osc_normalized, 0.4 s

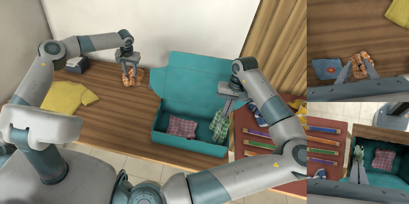R 547 -476 167, 0 -1 -100, 0 100 -1, 2. L 799 53 103, 22 1 -98, 0 100 1, 47. Base. Camera -126 -287 840, 70 15 -70, 24 -97 3

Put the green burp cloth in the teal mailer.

[0.000, 0.004, -0.122, -0.091, 0.004, 0.000, 0.96, 0.000, 0.000, 0.000, 0.000, 0.000, 0.000, 0.27, 0.000, 0.000, 0.000]
